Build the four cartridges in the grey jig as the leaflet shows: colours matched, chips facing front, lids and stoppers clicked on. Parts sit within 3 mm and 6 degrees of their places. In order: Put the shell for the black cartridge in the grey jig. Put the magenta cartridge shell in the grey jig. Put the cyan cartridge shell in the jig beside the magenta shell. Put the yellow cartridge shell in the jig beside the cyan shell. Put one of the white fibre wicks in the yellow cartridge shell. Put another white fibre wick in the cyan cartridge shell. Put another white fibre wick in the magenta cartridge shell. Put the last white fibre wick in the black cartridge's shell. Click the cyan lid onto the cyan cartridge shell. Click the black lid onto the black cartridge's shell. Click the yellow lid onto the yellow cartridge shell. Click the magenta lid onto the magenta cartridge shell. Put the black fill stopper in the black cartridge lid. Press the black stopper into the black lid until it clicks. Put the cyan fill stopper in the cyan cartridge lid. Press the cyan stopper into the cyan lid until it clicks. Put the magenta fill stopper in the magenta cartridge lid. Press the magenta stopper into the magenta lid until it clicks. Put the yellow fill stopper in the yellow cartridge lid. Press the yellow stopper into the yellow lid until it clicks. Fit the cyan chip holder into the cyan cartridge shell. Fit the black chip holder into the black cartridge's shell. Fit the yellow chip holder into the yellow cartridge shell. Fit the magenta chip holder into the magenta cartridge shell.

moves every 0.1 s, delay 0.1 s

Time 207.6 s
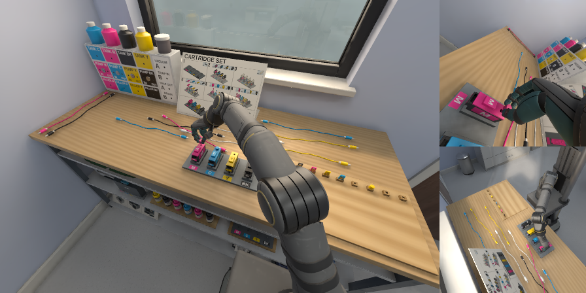C547 R487616366500600501419500558006t513529604i520547605m505548605e534565279

R500506498
R500507499
R501507499
R501506500
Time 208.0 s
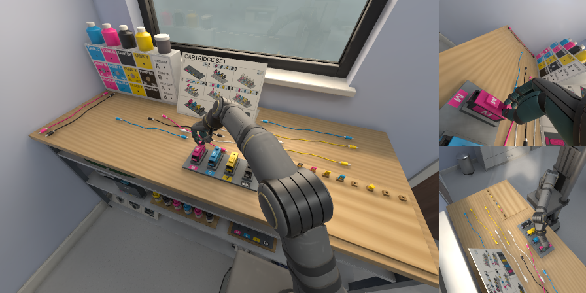C547 R487618366501600505419498558006t513529604i520547605m505548605e534563277

hold
R501501500
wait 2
Rt501507498i499496498m500496498
Rt500502500i500499500m500499500
Rt500499500i500501500m500501500
Rt500499500i500502500m500502500
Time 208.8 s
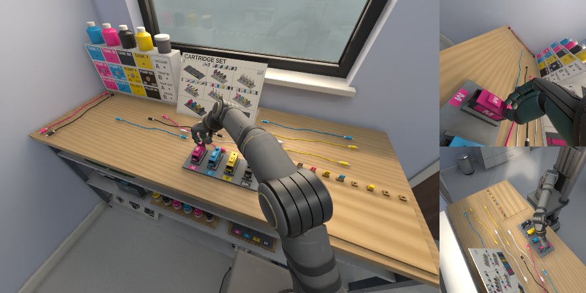C547 R487619366501600505419498558006t513528605i520547605m505548605e534563277

Rt500498500i500502500m500502500
Rt500498500i500503500m500503500
Rt500493500i500509500m500507500
Ri500509500m500507500
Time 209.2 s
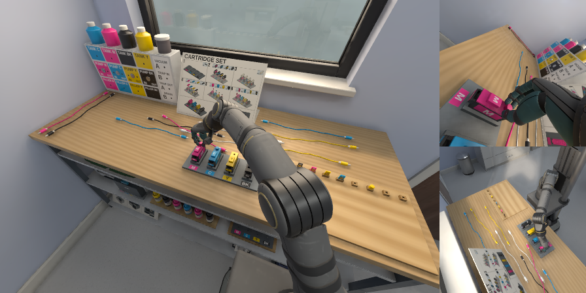C547 R487619366501600505419498558011t513526605i520550606m505551605e534563277

Rt500496500
Ri500502500
hold
hold
hold
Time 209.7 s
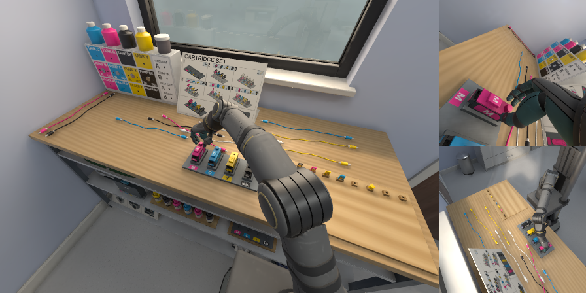C547 R487619366501600505419498558024t513521605i520557605m505558605e534563277

hold
R502496500
R503490500499500500500
R506485499498500501500
R513487499496500501500
R518493498496500501500
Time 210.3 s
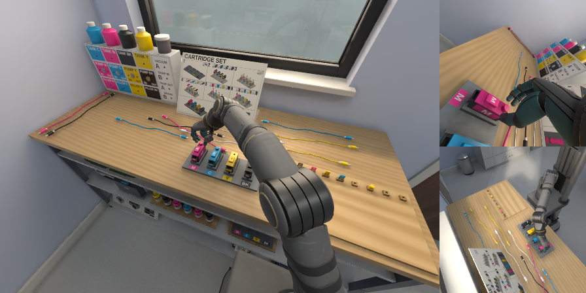C547 R488617366501600503419499558024t513521605i520557605m505558605e534563277

R515499499
R509503499
R504507499
R502509500
